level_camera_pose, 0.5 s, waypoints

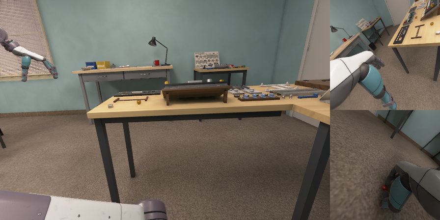R -198 967 376, 5 100 1, 100 -5 1, 12, tips 24 35 133, 26 81 135, 8 55 93. L -721 49 872, 0 100 0, -69 0 -73, 119, tips 22 14 152, 30 -130 154, 6 -130 154. Base. Camera 969, -2 31 95, 100 5 0
R450742344505600501600495501012t500500500i500500500m500500500 L320512468500600500431500427119t500500500i500500500m500500500 B500500500

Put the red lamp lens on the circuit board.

R450742344505600501600495501008t500504500i500496500
